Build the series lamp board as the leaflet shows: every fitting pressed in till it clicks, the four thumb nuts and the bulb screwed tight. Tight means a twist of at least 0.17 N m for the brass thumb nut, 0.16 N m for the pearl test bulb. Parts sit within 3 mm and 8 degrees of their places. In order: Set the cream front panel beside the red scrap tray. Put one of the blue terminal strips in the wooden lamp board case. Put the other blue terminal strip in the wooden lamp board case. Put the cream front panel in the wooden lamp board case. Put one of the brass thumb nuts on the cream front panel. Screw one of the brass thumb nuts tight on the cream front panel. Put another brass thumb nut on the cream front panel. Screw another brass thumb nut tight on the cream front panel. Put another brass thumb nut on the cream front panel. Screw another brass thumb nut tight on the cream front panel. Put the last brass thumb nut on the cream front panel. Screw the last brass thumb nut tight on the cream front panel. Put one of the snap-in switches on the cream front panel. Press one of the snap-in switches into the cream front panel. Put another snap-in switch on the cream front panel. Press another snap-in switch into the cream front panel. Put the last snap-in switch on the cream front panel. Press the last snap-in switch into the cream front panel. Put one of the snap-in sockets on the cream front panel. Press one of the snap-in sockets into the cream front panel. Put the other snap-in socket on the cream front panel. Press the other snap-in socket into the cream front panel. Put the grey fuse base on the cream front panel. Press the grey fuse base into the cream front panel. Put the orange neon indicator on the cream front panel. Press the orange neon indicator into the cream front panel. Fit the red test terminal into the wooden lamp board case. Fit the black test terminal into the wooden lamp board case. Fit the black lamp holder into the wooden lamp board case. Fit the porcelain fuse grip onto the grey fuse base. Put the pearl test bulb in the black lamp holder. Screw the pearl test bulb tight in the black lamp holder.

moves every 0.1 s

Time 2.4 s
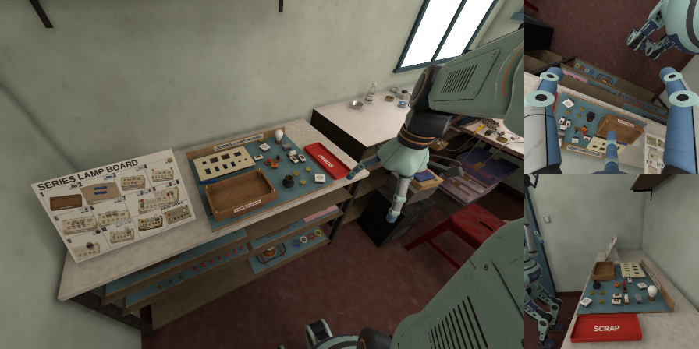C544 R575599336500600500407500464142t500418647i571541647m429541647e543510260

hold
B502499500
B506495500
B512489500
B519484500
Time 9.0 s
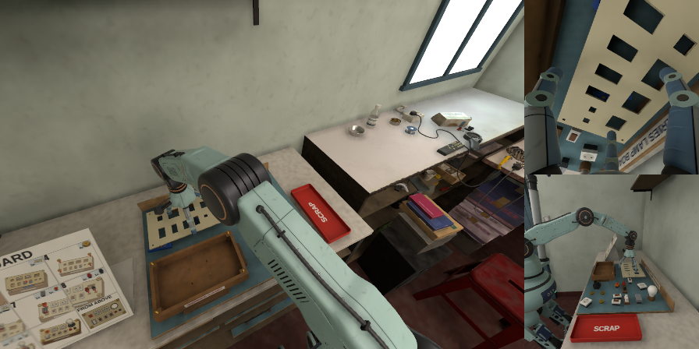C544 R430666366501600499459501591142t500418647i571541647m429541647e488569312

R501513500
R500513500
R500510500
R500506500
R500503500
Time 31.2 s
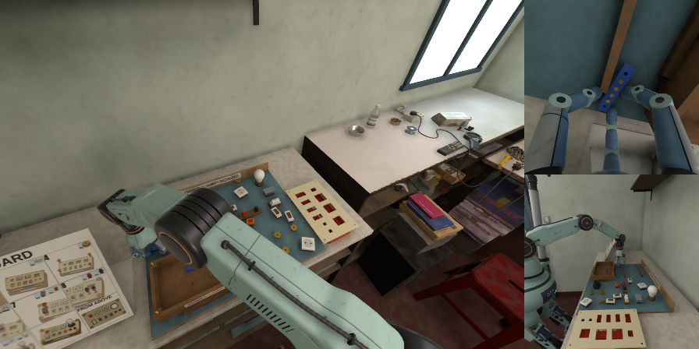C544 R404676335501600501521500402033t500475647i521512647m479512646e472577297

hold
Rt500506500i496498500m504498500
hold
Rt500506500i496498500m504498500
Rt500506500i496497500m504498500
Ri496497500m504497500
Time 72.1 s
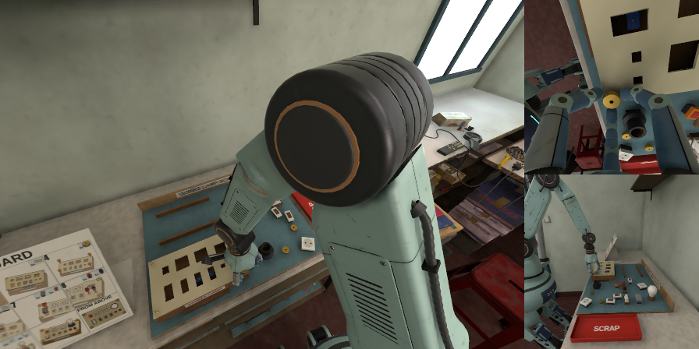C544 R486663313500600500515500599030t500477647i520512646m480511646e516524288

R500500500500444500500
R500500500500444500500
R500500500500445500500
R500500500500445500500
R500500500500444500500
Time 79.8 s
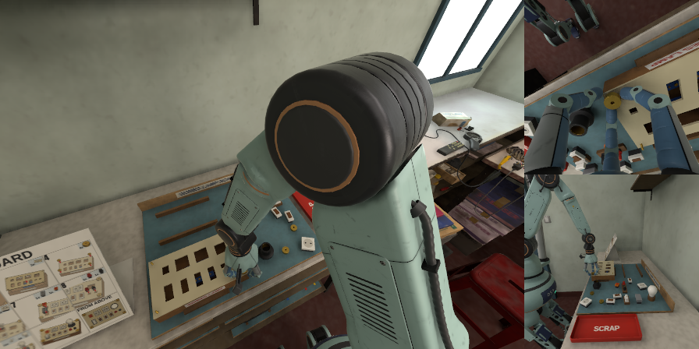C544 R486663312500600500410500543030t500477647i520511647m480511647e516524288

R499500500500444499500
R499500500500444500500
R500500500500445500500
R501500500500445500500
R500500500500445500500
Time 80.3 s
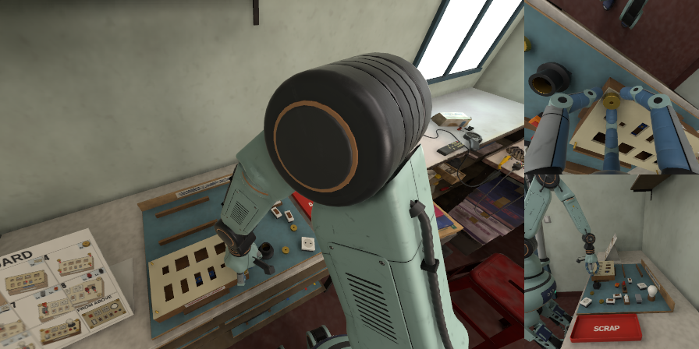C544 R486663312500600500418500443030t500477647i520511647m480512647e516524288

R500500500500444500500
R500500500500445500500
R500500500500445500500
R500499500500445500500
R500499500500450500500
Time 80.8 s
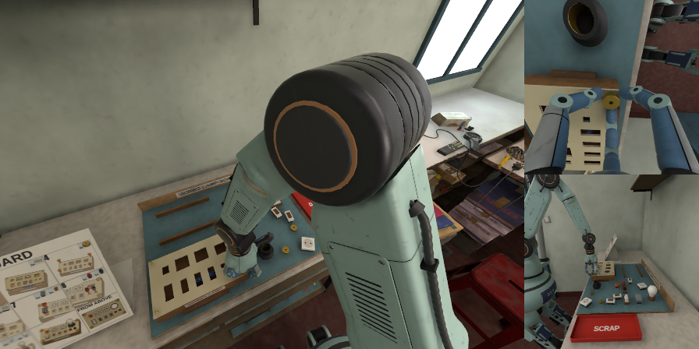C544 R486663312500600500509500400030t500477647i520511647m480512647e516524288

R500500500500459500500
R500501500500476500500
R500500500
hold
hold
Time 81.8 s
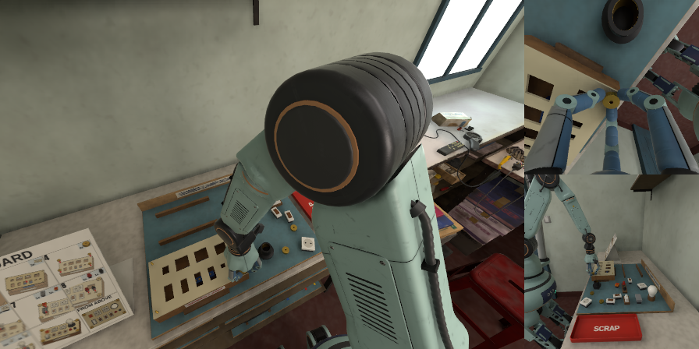C544 R486663312500600500540500408021t500481647i516509647m484510647e516524288

R500501500500530500500t500514493i483491490m517490490
R500500500500542500500t500514493i481491489m518489489
R500500500500549500500t500511495i484493491m515490491
R500499500500552500500t500513494i482492490m516488490
R500499501500552500500t500514493i480491489m518487488
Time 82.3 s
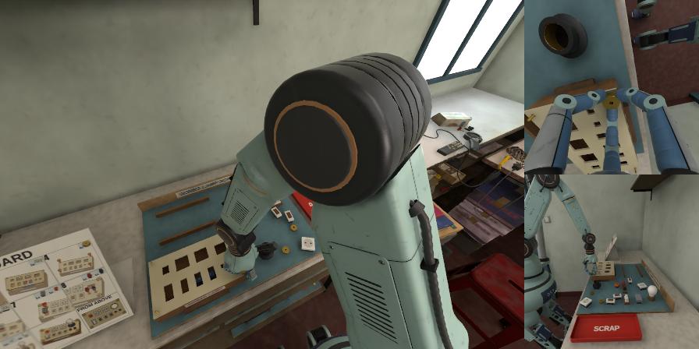C544 R486663312500600500457500410018t500483646i515507646m485509646e516524288

R500500501500553500500t500515493i479491488m520486487
R500499501500553500500
R500499501500553500500
R500499501500553500500
R500499501500553500500
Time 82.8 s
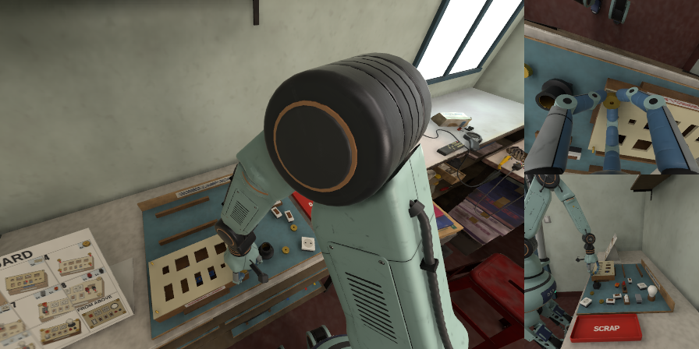C544 R486664312500600500401500489018t500483646i515508646m486510646e516524288

R500499501500552500500
R500499501500552500500
R500499501500553500500i478492487m519485487
R501499501500554500500
R501499501500553500500
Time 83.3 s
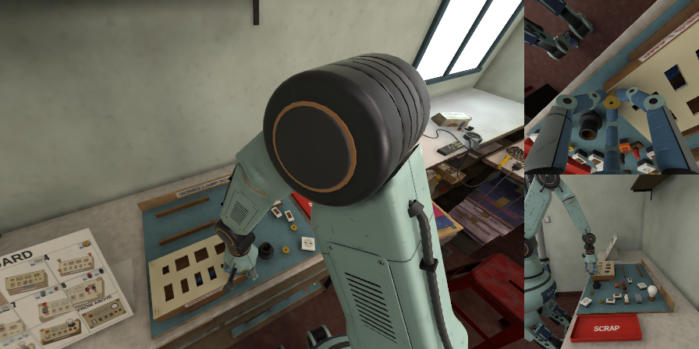C544 R486664312500600500437500578018t500483646i515507646m486509646e516524288

R501499501500553500500
R501499501500553500500
R501499501500553500500
R501499500500552500500
R501499500500548500500t500515492i477494487m518485487
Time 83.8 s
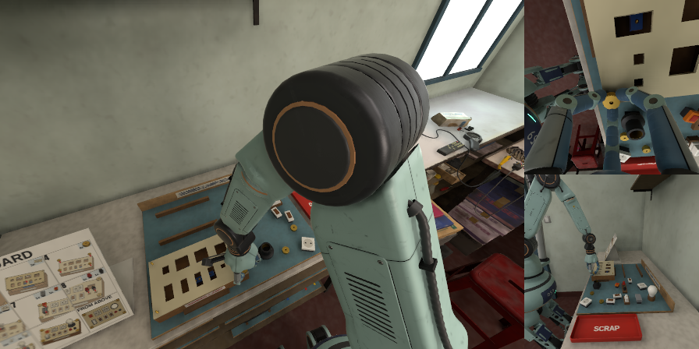C544 R486664312500600500530500595018t500483646i516506646m486510646e516524288

R501499500500542500500
R501499500500536500500
R501499500500532500500i475496487m516482487
R501499500501531500500
R501499500501530500500i475497487m514480488
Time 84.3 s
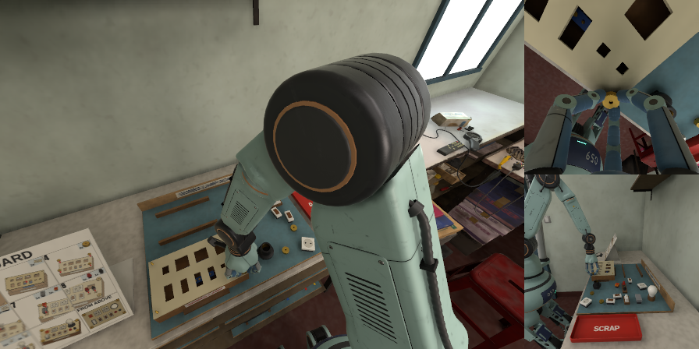C544 R486664313500600500581500558017t500482646i514509646m489511645e516524288

R500499500500530500500i478493488m512480489
R500499500500530500500
R500499500500530500500i479492488m511479489
R499499500500528500500
R499499501500518500500i478494488m510478489
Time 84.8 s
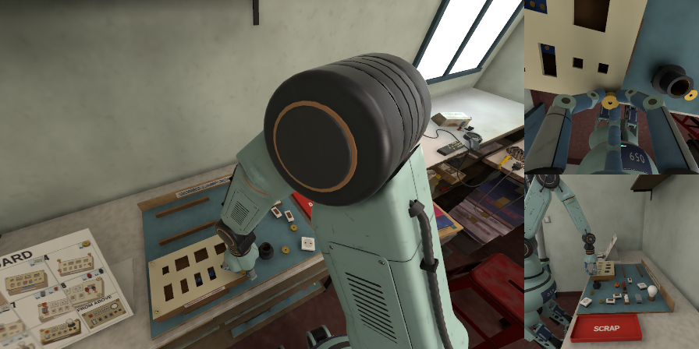C544 R486664313500600500599500510017t500481646i512507645m489513646e516524288

R500499500t501518491i480495489m510476488
Ri482497490m511475487
hold
Rt500513494i488496493m511482490
Rt500505498i495499498m504494498
Rt500499500i501501500m499500500
Rt500497500i502502500m497501500
Rt500496500i503502500m496501500
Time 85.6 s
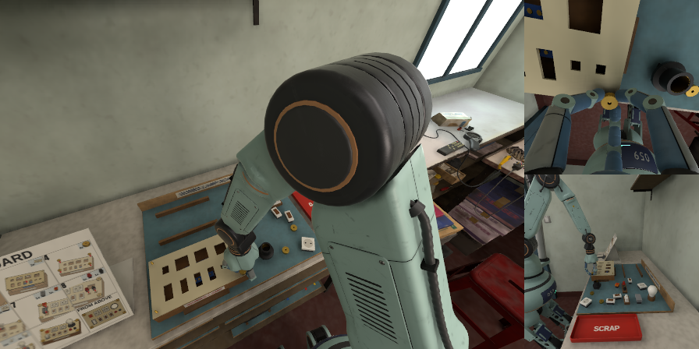C544 R486663313500600500600500507021t500479647i514507646m487514646e516524288

hold
Rt500499500
Ri503502500m497500500
Ri503503500m496498500
Ri503503501
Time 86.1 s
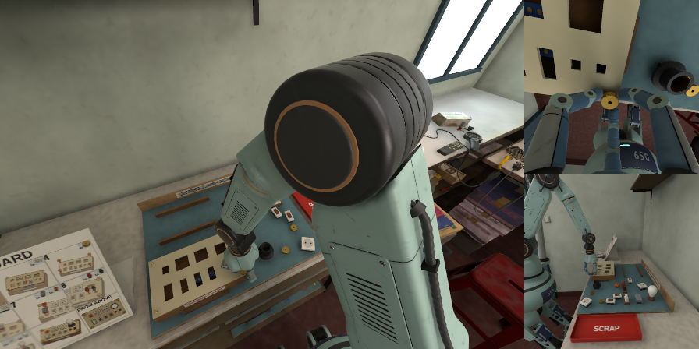C544 R486663313500600500600500508028t500477647i518510646m482513646e516524288

Ri503502501
Rm499499500
R500499500m499499500
R500497500
R500494500
R500491500
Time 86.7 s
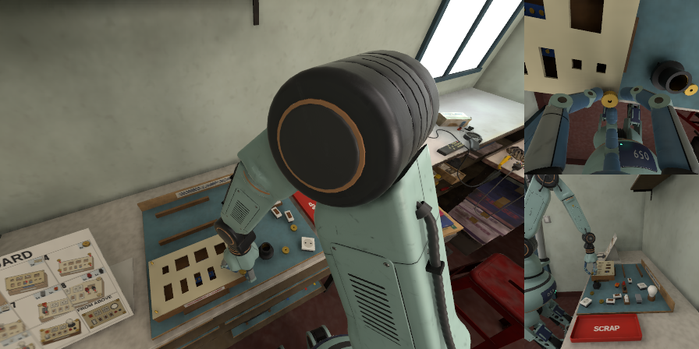C544 R486662312500600500600500508030t500477647i520511646m480512646e517523287

R500489500
R500492500
hold
hold
hold
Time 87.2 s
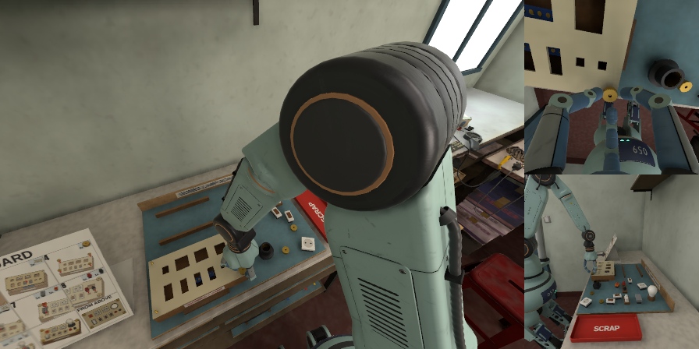C544 R486659312500600500600500508030t500477647i520511646m480512646e519521285

R506493504500492500500t500499500i501501500m499500500
R514487509500481500500
R525490515500469500500
R532497519500460499500
R535503521500455499500
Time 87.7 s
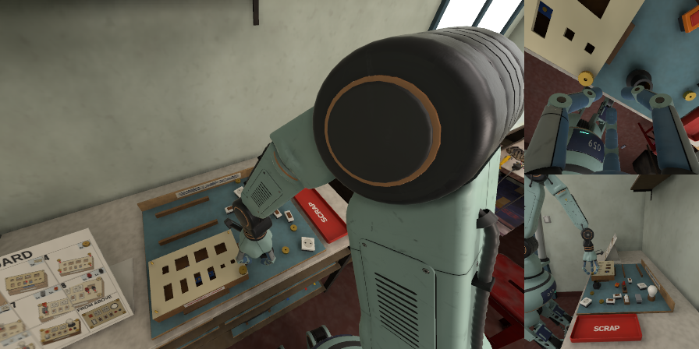C544 R497655320500600500582500557032t500476647i521512646m479512646e525519285

R535507521500453500500
R536511521500452500500
R536513521500453499500
R533516520500456499500
R528518517501462499500
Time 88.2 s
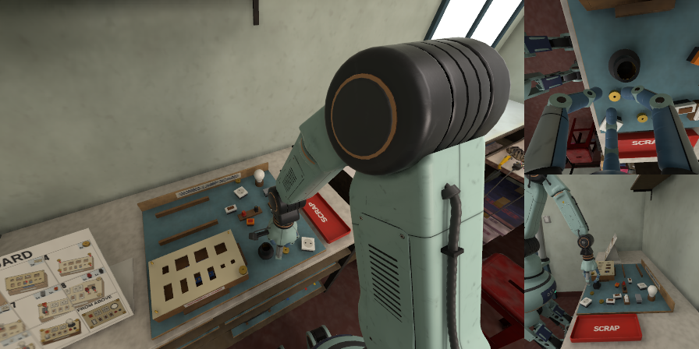C544 R516662331500600499512501599032t500476647i521512646m479512646e530522293

R521518512501472500500
R513515507500483500500
R506509503500492499500
R501503501
hold
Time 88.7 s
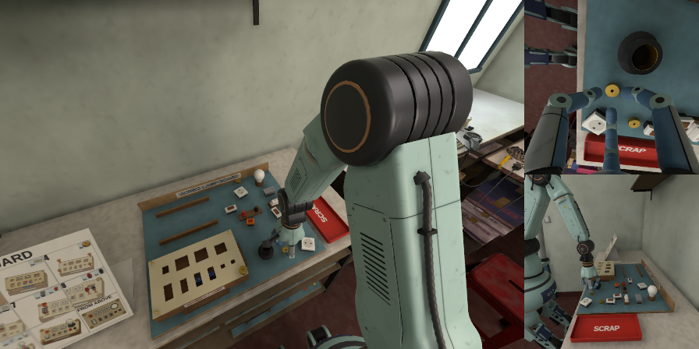C544 R521668333500600499489501599032t500476647i521512646m479512646e531526300

hold
R500506501
R499512501501500501500
R499515500
R500515500
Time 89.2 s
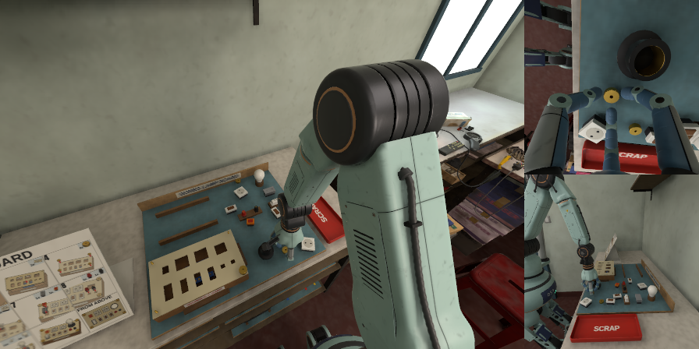C544 R521673333500600500489500599032t500476647i521512646m479512646e530529304

R500511500
R500507500
hold
R500501500
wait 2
Rt500506500i495497500m505498500
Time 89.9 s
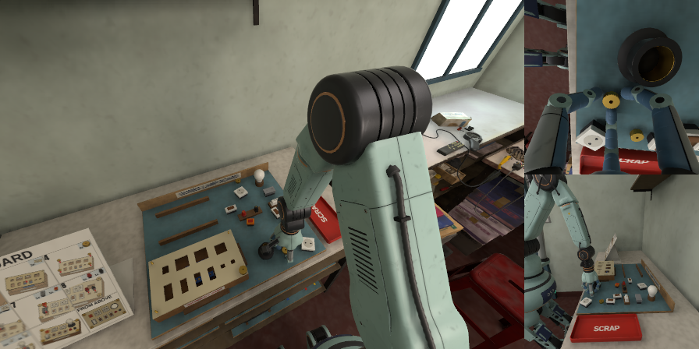C544 R521676334500600500489500599032t500476647i521512646m479512646e529531306

Rt500511500i490494500m510495500
Rt500502499i498498499m502499499
Rt500506497i492495496m508495496
Rt500510495i487493493m513492493
Rt500513495i485492492m516491492
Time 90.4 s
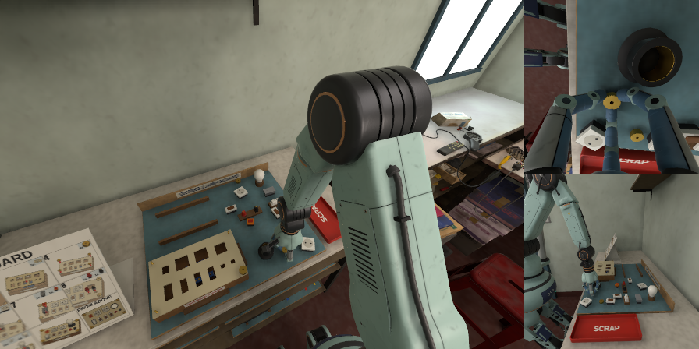C544 R521676334500600500489500599019t500483646i515508646m485509646e529531306

R500499500
R500496500
R499490500500498500500
R495478501500490500500m515490492
R489467502500479499500
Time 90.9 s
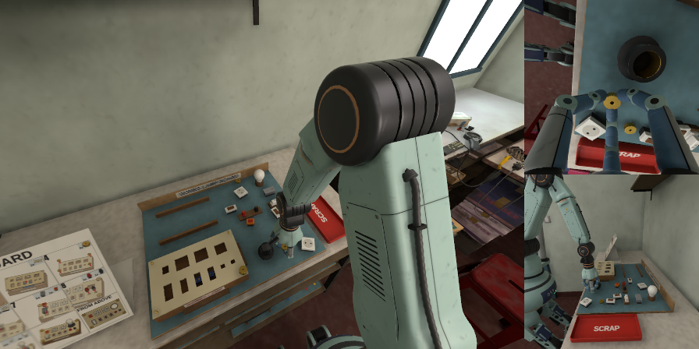C544 R519669334500600500479500598018t500483646i515508645m485509646e530528302

R482467504500465499500
R476474505500455500500
R474481506499450500500
R474486506499450500500
R474490506500450500500
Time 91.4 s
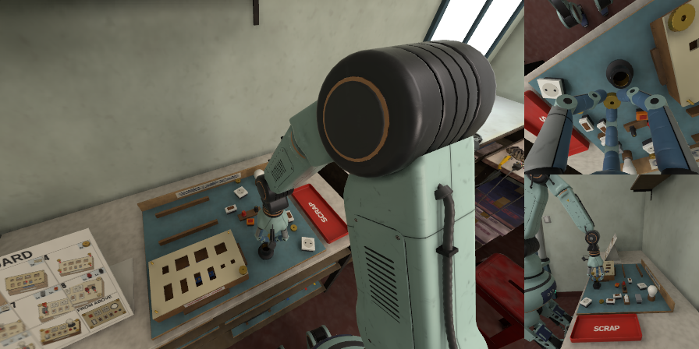C544 R506657337500600500411500546018t500483646i515508645m485509646e528523293

R474492506500449500500
R474494506500449500500
R474495506500449500500
R474496506500450500500
R474497505500450500500
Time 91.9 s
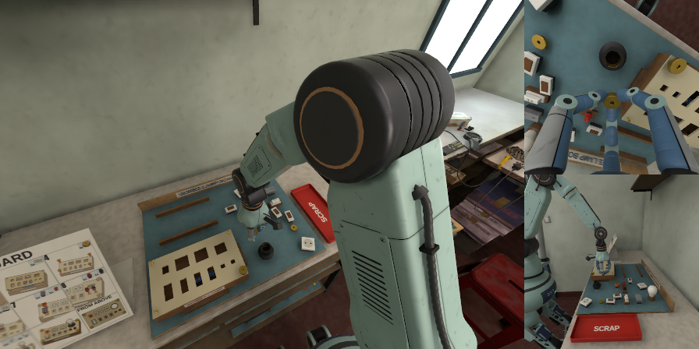C544 R492654340501600500411501454018t500483646i515508645m485509646e523525294

R474499505500449501500i485494493
R474500506500450501500
R474501506500450500500
R474501505500450500500
R474502505500451500500
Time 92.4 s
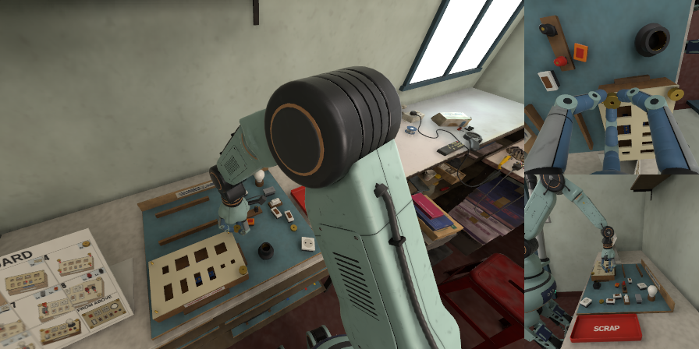C544 R478654343501600500487500401018t500483646i515509646m484509646e516529297

R476504505500454501500
R481506504500462501500
R487507503500472500500
R493508502500486500500
R498508500
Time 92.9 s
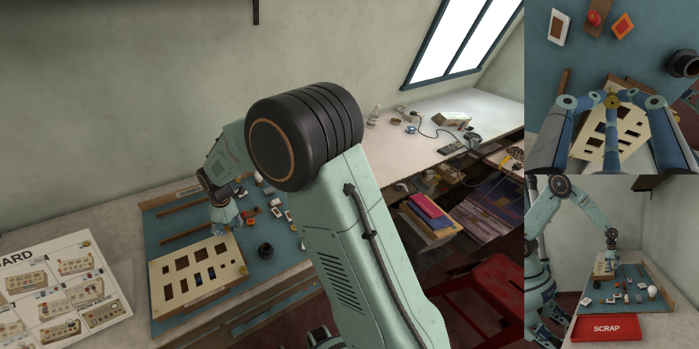C544 R470658345501600499538499408018t500483646i515509646m484509646e511534300

R500505500
R501502500501500501500
hold
R500499500500500500500
Ri487492493m516491491
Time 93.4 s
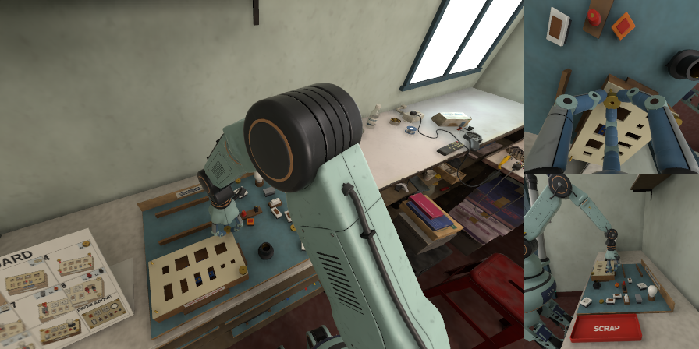C544 R470658345500600500538500408018t500483646i515509646m484509646e510534300

hold
hold
R500502501
R499504503
R499505502
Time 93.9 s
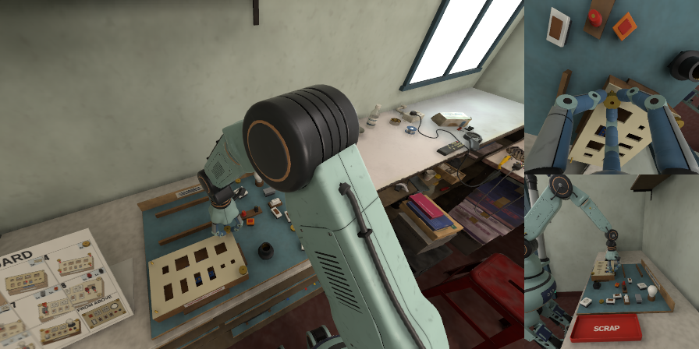C544 R470659346500600500538500408018t500483646i515508646m485509646e510535301

R500505500
R500504500
R500504500i486494493
hold
hold
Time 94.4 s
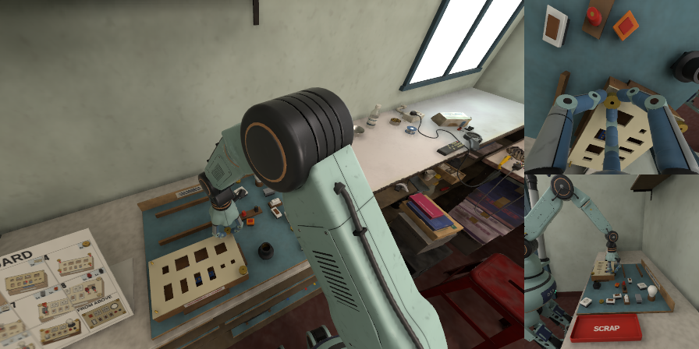C544 R470661345500600500538500408018t500483646i515509646m485509646e509536302

hold
R500501500
R500503500
R500504500
R500504500500503500500
R500502500500517500500
